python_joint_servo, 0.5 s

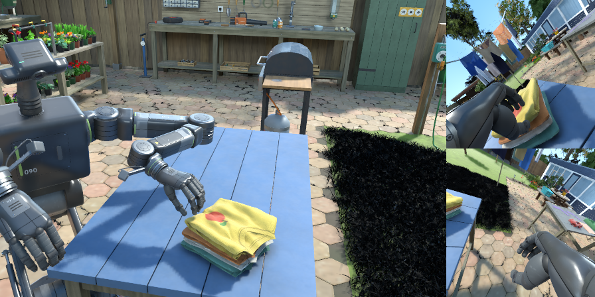R joints 113 35 -80 88 -99 71 -137, 611 -87 212, 0 18 -98, 96 28 5, 36, tips 15 22 124, 21 72 125, 4 72 125, -12 73 121, -27 74 109. L joints 88 66 -80 138 18 -96 89, 503 292 105, 46 20 -87, -80 -34 -50, 30, tips 15 -24 124, 21 -69 126, 4 -69 126, -12 -70 122, -28 -72 109. Torso joints 171. Base. Camera 1277 -154 708, -74 53 -42, 58 82 2
right.servo_j([1.965, 0.604, -1.394, 1.535, -1.723, 1.233, -2.392])
right.gripper.move(0.036)
right.move_thumb(0.015, 0.022, 0.124)
right.move_index(0.021, 0.072, 0.125)
right.move_middle(0.004, 0.072, 0.125)
right.move_ring(-0.012, 0.073, 0.121)
right.move_little(-0.027, 0.074, 0.109)
left.servo_j([1.533, 1.147, -1.401, 2.415, 0.321, -1.672, 1.559])
left.gripper.move(0.030)
left.move_thumb(0.015, -0.024, 0.124)
left.move_index(0.021, -0.069, 0.126)
left.move_middle(0.004, -0.069, 0.126)
left.move_ring(-0.012, -0.070, 0.122)
left.move_little(-0.028, -0.072, 0.109)
torso.move(0.171)
base.move(0.000, 0.000, 0.000)

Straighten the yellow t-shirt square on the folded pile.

right.move_ring(-0.013, 0.072, 0.122)
left.servo_j([1.465, 1.154, -1.439, 2.406, 0.204, -1.604, 1.595])
left.gripper.move(0.032)
left.move_index(0.021, -0.070, 0.126)
left.move_middle(0.004, -0.070, 0.126)
left.move_little(-0.028, -0.073, 0.109)
